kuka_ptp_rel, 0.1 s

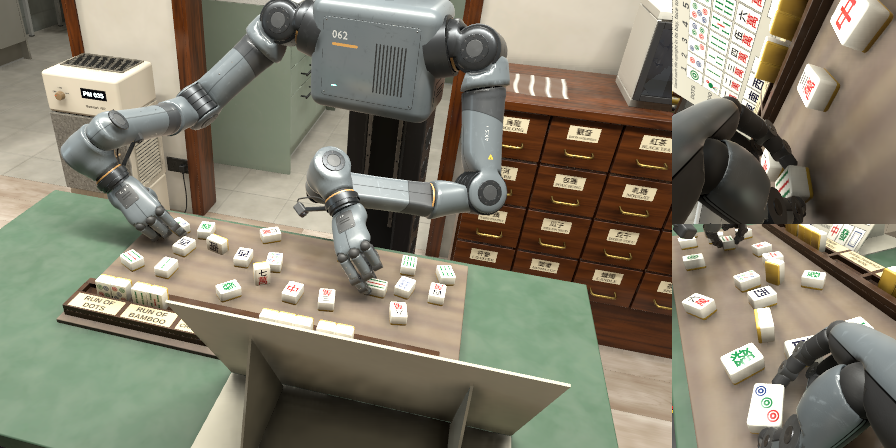R joints 19 41 -4 90 87 -98 -23, 494 -275 25, -51 26 -82, 58 80 -11, 21, tips 17 20 123, 26 71 125, 6 44 74, -13 40 66. L joints 20 19 -51 104 -29 -112 51, 499 154 33, -4 57 -82, -94 -29 -15, 12, tips 16 -27 123, 25 -65 124, 6 -44 70, -13 -40 62. Torso joints 613. Base. Camera 1302 377 675, -79 -29 -53, -37 93 5

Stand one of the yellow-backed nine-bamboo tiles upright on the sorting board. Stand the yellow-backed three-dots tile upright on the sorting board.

R: PTP_REL {A1 -1.63, A2 0.50, A3 1.04, A4 3.26, A5 -0.62, A6 1.15, A7 1.16}
R: GRIP(5.4)
R: SET_middle({middle_x 0.0, middle_y 0.1, middle_z -1.3})
R: SET_ring({ring_x 0.0, ring_y 0.0, ring_z -1.3})
L: PTP_REL {A1 -0.39, A2 0.63, A3 0.63, A4 2.17, A5 0.39, A6 0.33, A7 -0.93}
L: GRIP(0.0)
L: SET_middle({middle_x 0.0, middle_y -0.1, middle_z -1.8})
L: SET_ring({ring_x 0.0, ring_y 0.0, ring_z -1.8})
